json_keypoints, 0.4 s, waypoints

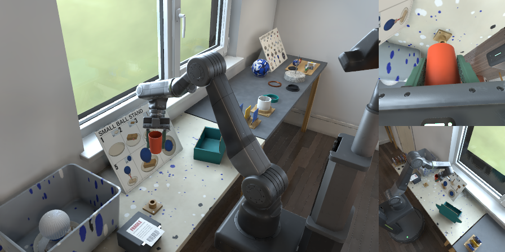R 554 -36 204, -30 49 -82, -85 -53 -1, 52. Base. Camera -146 806 976, 46 -72 -52, -84 -55 2
{"arm": {"points": [590.5, -94.7, 302.4, 585.0, -16.5, 204.7, 523.9, -54.7, 204.1]}, "base": [0.0, 0.0, 0.000]}

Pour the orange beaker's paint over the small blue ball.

{"arm": {"points": [568.5, -162.1, 236.4, 563.4, -86.0, 137.9, 505.1, -119.6, 137.9]}, "base": [0.0, -0.2, 0.000]}
